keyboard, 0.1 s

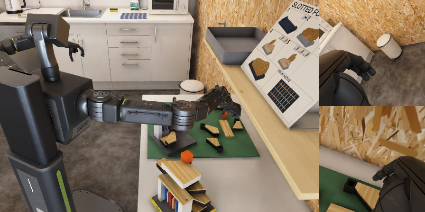R 376 713 1073, 2 91 40, 100 1 -8, 51, tips 12 -4 105, 12 83 106, 5 37 62, -9 34 55, -18 34 49. L -489 561 1448, 9 99 11, -65 14 -75, 60, tips 13 -3 105, 20 -75 105, 5 -76 105, -9 -33 56, -18 -32 50. Base. Camera 1561, 1 53 85, 100 -1 0

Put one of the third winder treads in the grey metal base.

R> d10 f3 i1 e2 x1
